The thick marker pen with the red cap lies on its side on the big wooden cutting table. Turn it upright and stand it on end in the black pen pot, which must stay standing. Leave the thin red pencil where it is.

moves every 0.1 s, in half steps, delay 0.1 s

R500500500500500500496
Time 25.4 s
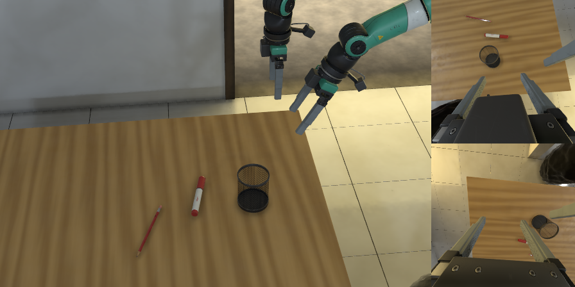C541 R536744590500600500508500400080e566640622 L546743554452588496492500600080e626655560

R500504502496512498500 L495494492500498502500
R502510504488534495491 L486486483498492504500
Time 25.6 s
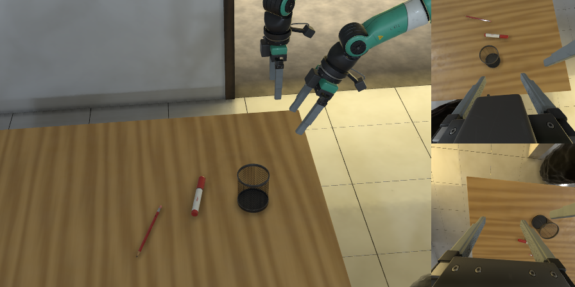C541 R536744590500600500508500400080e566640622 L546743554452588496492500600080e626655560

R501516506477562490500 L477474468499486508500
R501520508469588485496 L468464453497480512500
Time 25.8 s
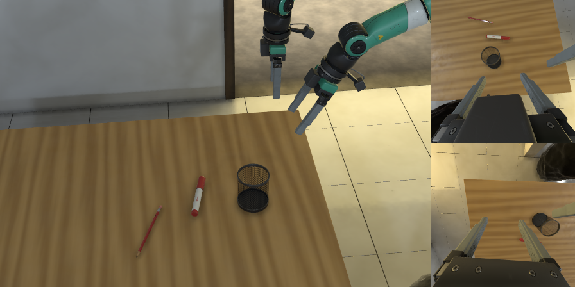C541 R536745590501600498502498400071e566641624 L545743552451587496491500600080e626655560

R497516508462604481500 L465454441497478516500
R493510511458612480496 L466450435495476516500
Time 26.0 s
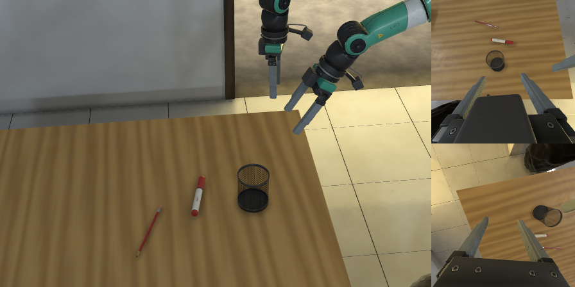C541 R537747591504599487472488405067e568644629 L542739548448585492484500599080e626655561

R489498511456614478500 L470450430495474516500
R487488513454614474496 L474450428495474516500
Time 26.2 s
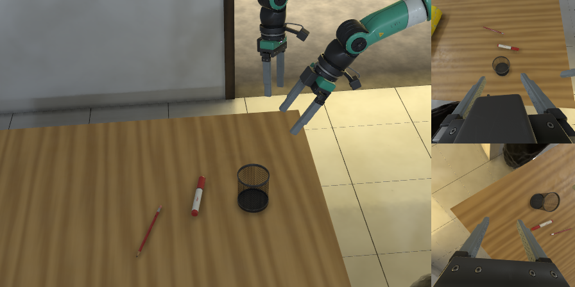C541 R536748592503596474442480421063e570648635 L539735543445583488478500598080e626655562

R483476514453612472500 L478448428495474516500
R481466518451610470495 L483448427493476515500
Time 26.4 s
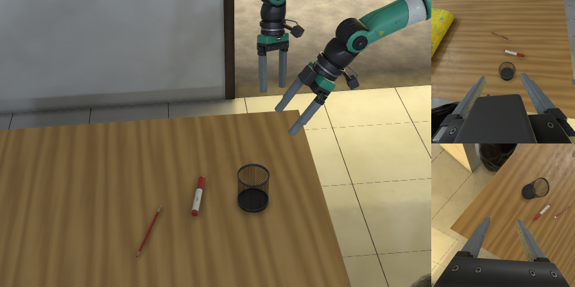C541 R535747593500593464424477440059e575652642 L538732538443581484472500596080e625655564

R478454522449606470500 L487446425493476515500
R478444526447604469496 L491448424491476515500
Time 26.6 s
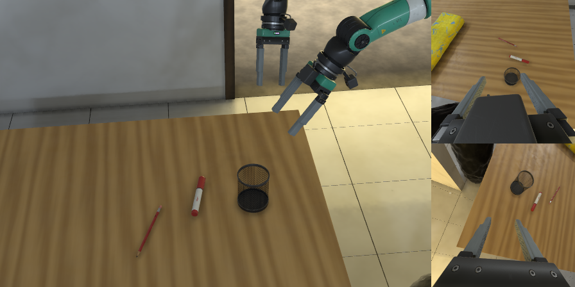C541 R533744595493586450405479478054e580654648 L536726531440577478464499593080e625655565

R478444526449592470500 L494452432493478513500
R482450524458572476500 L497462446493482511500
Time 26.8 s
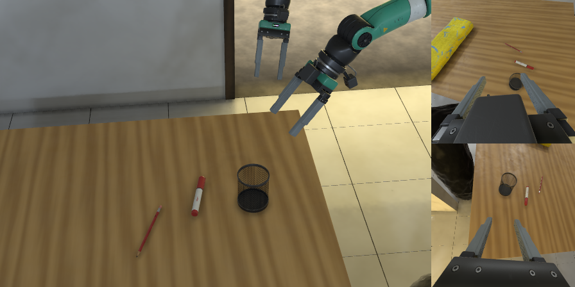C541 R532740596486581443401485502050e587656652 L535723526439575474460499592080e624655566

R487466515473548484500 L499474464
R495480508485524493500
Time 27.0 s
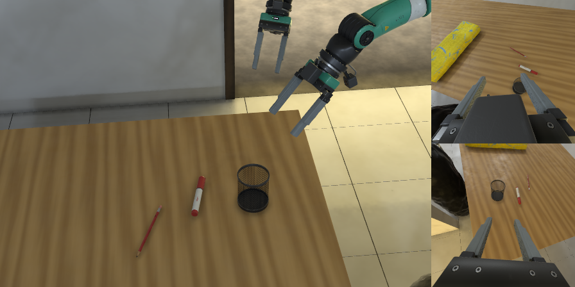C541 R530735599476573436405497531050e592657655 L535719521438572468454500589080e624655567

R498492502
R500498500498502500500
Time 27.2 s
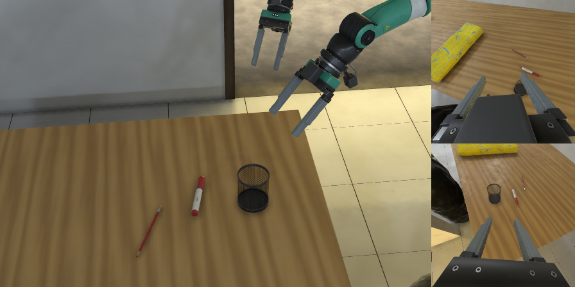C541 R530734599474571435407500537050e595657656 L535718519438571467453500588080e624655567

R500500500
hold
B501500501
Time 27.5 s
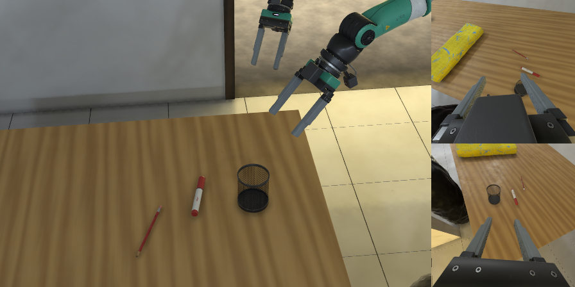C541 R530733599473571434407500538050e595657656 L535718519438571467453500588080e624655567

B508502506
B520506515
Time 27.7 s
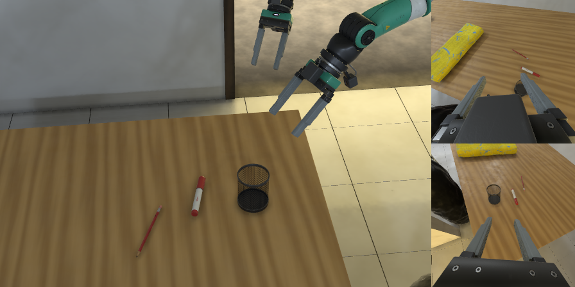C541 R530733599473571434407500538050e595657656 L535718519438571467453500588080e624655567

B535510525
B547513533
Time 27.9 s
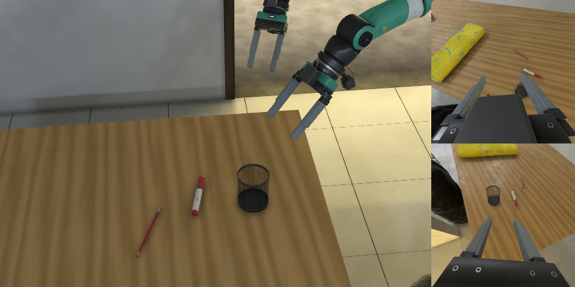C541 R525733596475571434406500535050e591657655 L532718516439571465450500587080e621655567

B555516539
B560518543
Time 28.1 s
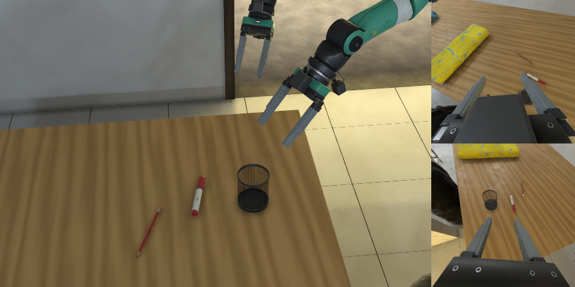C541 R515733588478571433405500531050e580657651 L527718509441571462446500584080e614655564

B561518544
L500500498 B559517542
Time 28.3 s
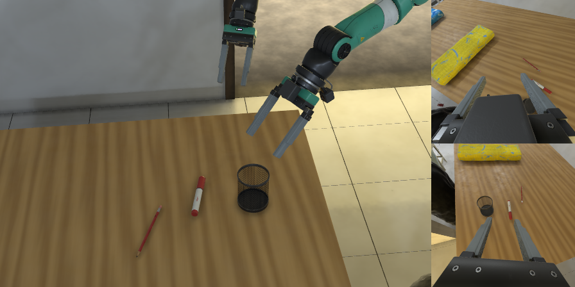C541 R504733578483571431403500524050e565657645 L521718499443571458441500581080e605655561

B553515538
B544513532
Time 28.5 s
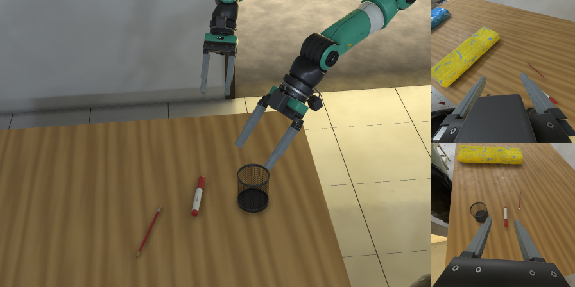C541 R497733570486571431402500520050e550657638 L517718492445571456437500578080e595655556

B532509524
B518505514
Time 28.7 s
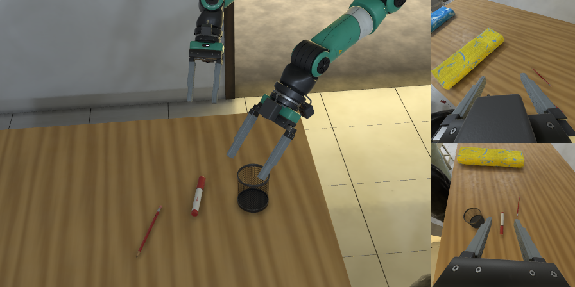C541 R487733559490571430401500514050e539657632 L512718483448571453433500574080e588655552

hold
hold
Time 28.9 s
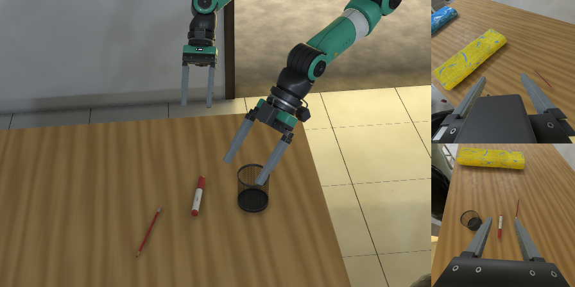C541 R485733556491571430401500512050e534657629 L511718480449571452431500573080e585655550

hold
hold
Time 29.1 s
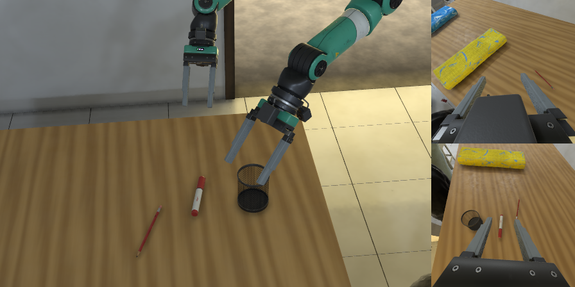C541 R486733557491571430401500512050e534657629 L512718481449571452431500573080e585655550

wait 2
R500504500 L500504500
R500514500e500514500 L500514500e500514500
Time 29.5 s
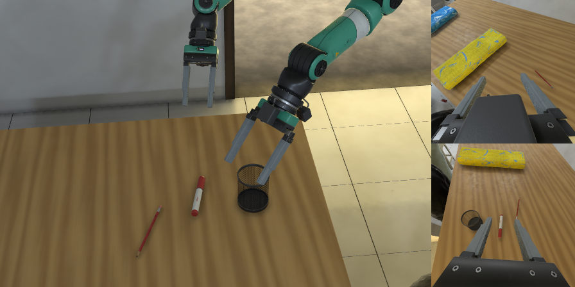C541 R486733557491571430401500513050e534657629 L512718481449571452431500573080e585655551

R500528500e500528500 L500528500e500528500
R500542500e500544500 L500542500e500544500
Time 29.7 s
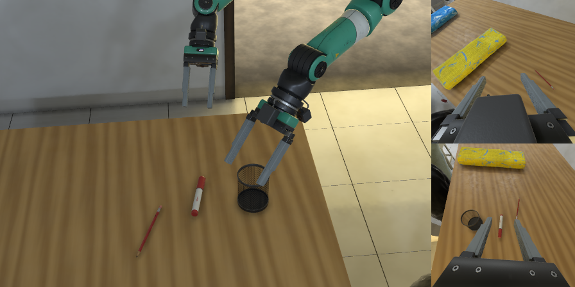C541 R486734557491571430401500512050e534658629 L512719481449571452431500573080e585655550

R500554500e498550498 L500554500e500550500
R500564500e494552497 L500564500e498554498
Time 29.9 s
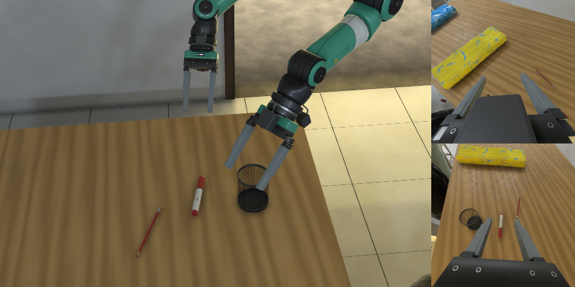C541 R486738557491571430401500512050e534661629 L512723481449571452431500573080e585659550

R500564500e494554497 L500562500e498554498
R500558500e498554498 L500558500e500554498
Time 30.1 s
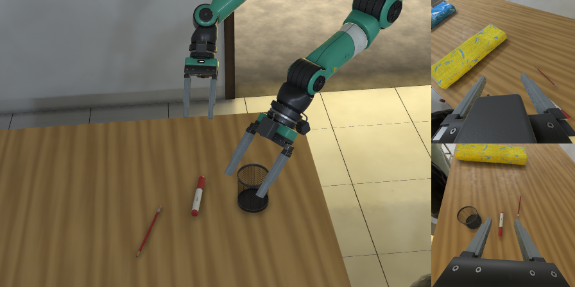C541 R486744557491571430401500512050e534665629 L512728481449571452431500573080e585663550

R500554500e500554500 L500554500e500554500
R500554500e500554500 L500554500e500554500
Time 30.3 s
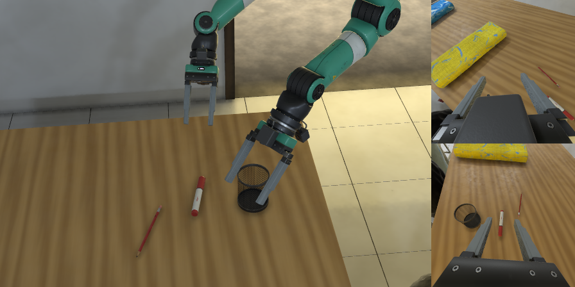C541 R486748557491571430401500512050e533670628 L512733481449571452431500573080e585667550

R500556500e500554500 L500556500e500554500
R500552500e500554500 L500552500e500554500
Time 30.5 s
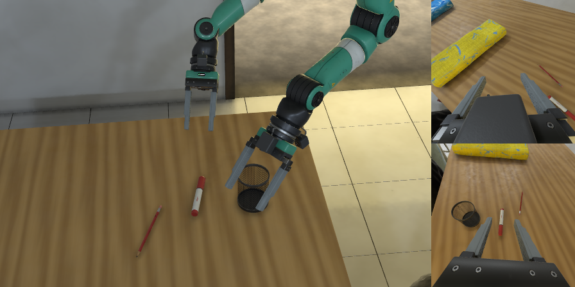C541 R486752557491571430401500512050e533674628 L512737481449571452431500573080e585672550

R500552500e500554500 L500554500e500554500
R500550500e502554502 L500550500e500554500
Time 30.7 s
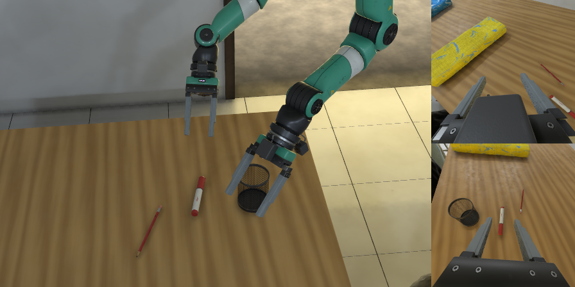C541 R486757557491571430401500512050e533679628 L512742481449571452431500573080e585676550

R500554500e500554500 L500552500e500554500
R500554500e500554500 L500552500e500554500
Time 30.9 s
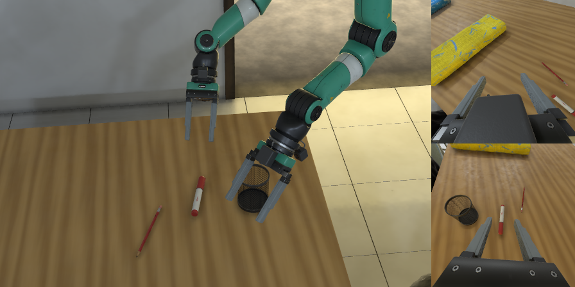C541 R486761557491571430401500512050e533683628 L512746481449571452431500573080e585681550

R500554500e500554500 L500554500e500554500
R500554500e500554500 L500556500e500554500
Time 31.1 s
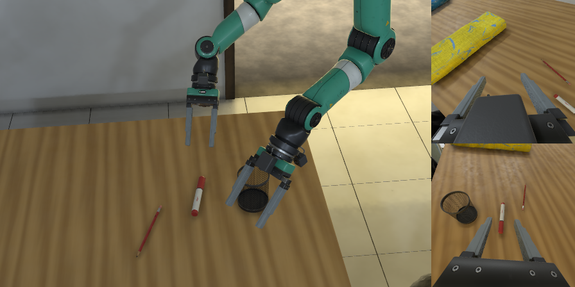C541 R486766557491571430401500512050e533688628 L512751481449571452431500573080e585685550

R500554500e500554500 L500554500e500554500
R500554500e500554500 L500552500e500554500
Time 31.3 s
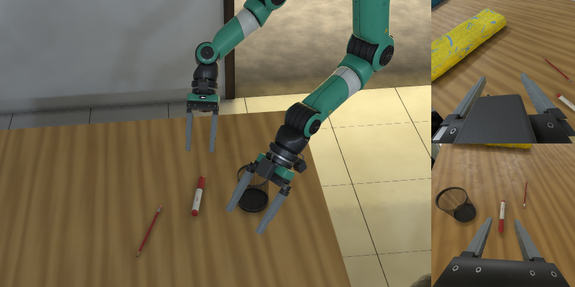C541 R486771557491571430401500512050e533692628 L512756481449571452431500573080e585690550

R500552500e500554500 L500552500e500554500
R500552500e500554500 L500552500e500554500
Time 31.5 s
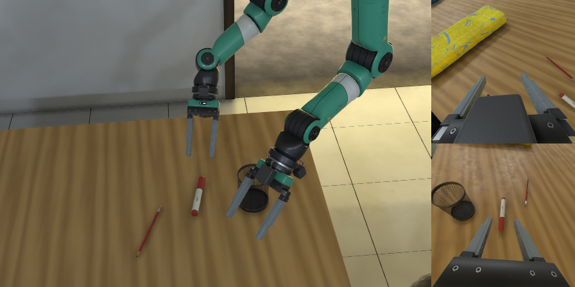C541 R486775557491571430401500512050e533696628 L512760481449571452431500573080e585694550

R500546500e504554504 L500546500e502554502
R500536500e507550505 L500536500e502548502
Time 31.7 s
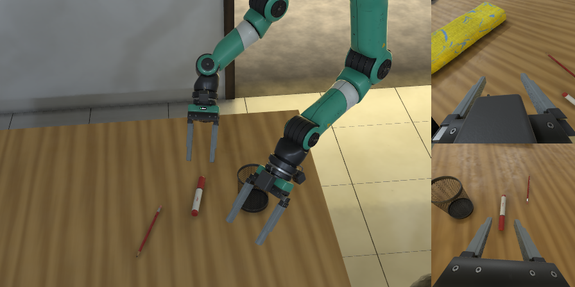C541 R486780557491571430401500512050e533701628 L512764481449571452431500573080e585699550

R500522500e506534503 L500522500e502532502
hold
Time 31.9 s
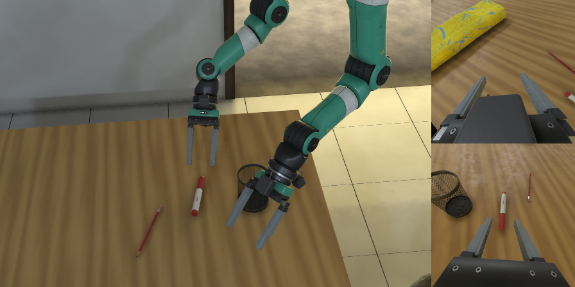C541 R486782557491571430401500512050e534705629 L512767481449571452431500573080e585703550

hold
hold
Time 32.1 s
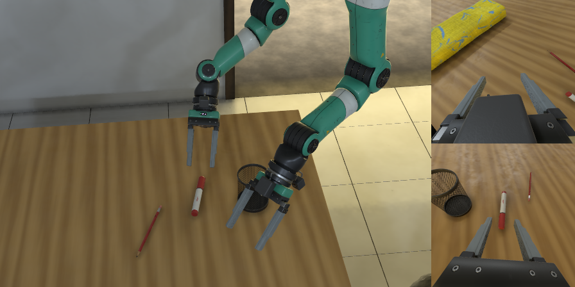C541 R486783557491571430401500513050e534707629 L512768481449571452431500573080e585705550

R499522490
R498544478
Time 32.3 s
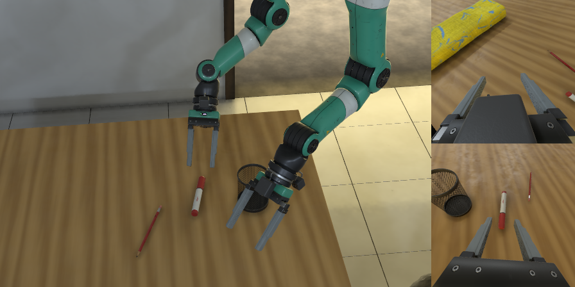C541 R486783557491571430401500513050e534707629 L512768481449571452431500573080e585705550

R497556470
R498554472500500500488
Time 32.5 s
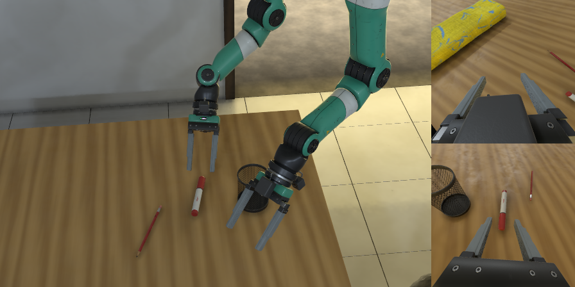C541 R486787555491570430401500512050e532707627 L512768481449571452431500573080e585705550

R498544478
R499532486
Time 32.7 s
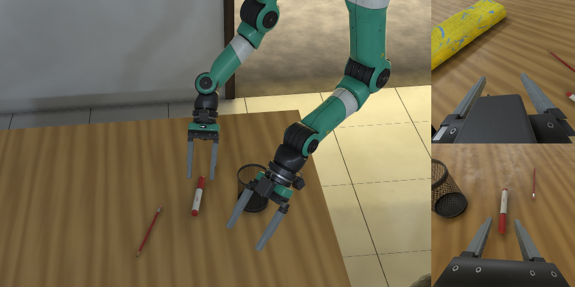C541 R486792552491570429401500512050e527706624 L512768481449571452431500573080e585705550

R497520492
hold
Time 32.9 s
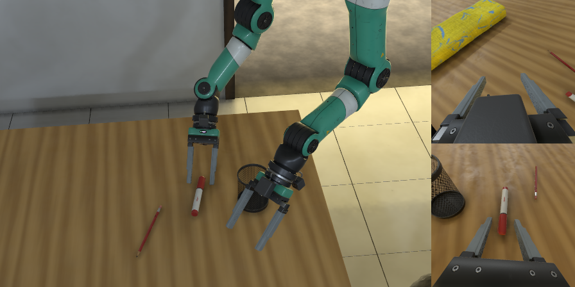C541 R485794551491570429401500512050e523705620 L512768480449571452431500573080e585705550

hold
R500500500500500500462
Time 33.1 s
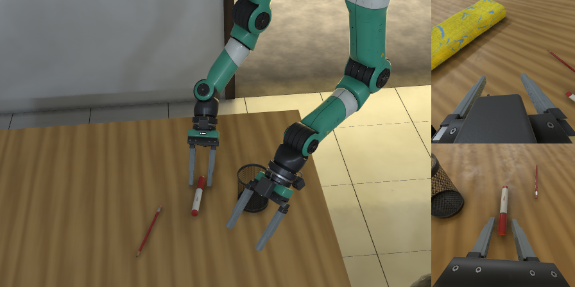C541 R485795551491570430401500512038e522705619 L512768481449571452431500573080e585705550

hold
hold
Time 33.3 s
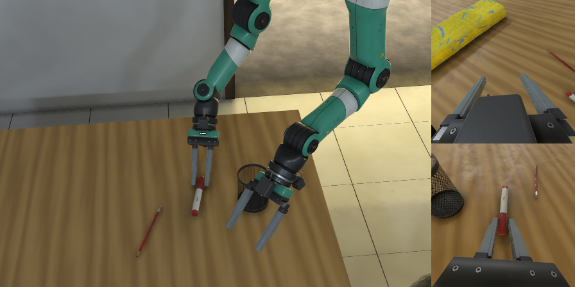C541 R485795551491570430401500512024e522705619 L512768481449571452431500573080e585705550

hold
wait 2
R502490498
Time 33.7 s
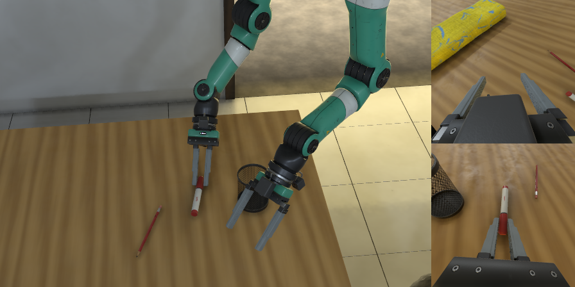C541 R485795551491570430401500512019e522705619 L512768481449571452431500573080e585705550

R502476498
R504454498500496502500
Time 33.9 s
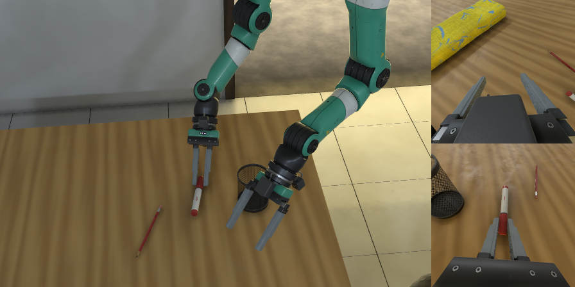C541 R485795551491570430401500512019e522705619 L512768481449571452431500573080e585705550

R506436497501492508500
R513416491502478524500
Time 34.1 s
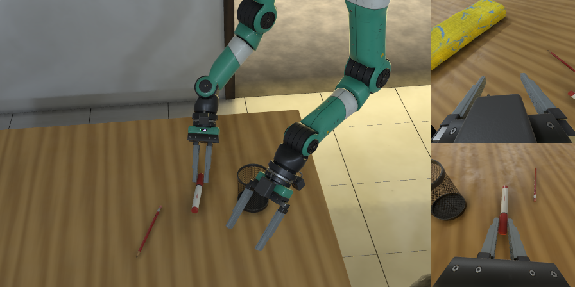C541 R486790551492571430401499511019e525706622 L512768481449571452431500573080e585705550

R524404480502462542500
R536396471503446562500
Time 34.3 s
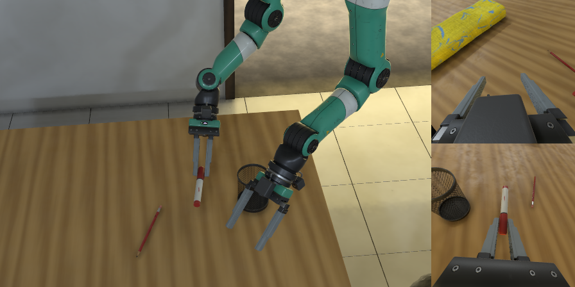C541 R487784550491571430400493505019e530707625 L512768481449571452431500573080e585705550

R543394466505432574500
R551398465508422586500
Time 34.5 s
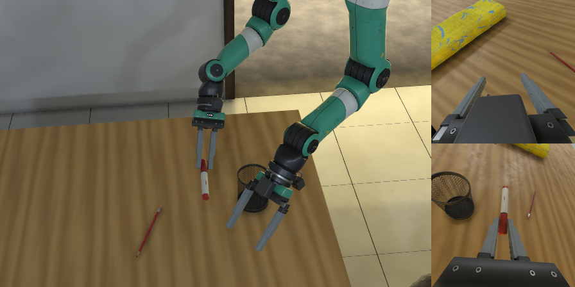C541 R490775548489570430404475490019e535707629 L512768481449571452431500573080e585705550

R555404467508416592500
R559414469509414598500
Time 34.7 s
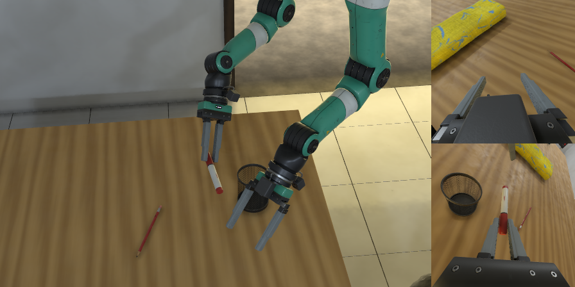C541 R494767545488569429417454469019e539707632 L512768481449571452431500573080e585705550

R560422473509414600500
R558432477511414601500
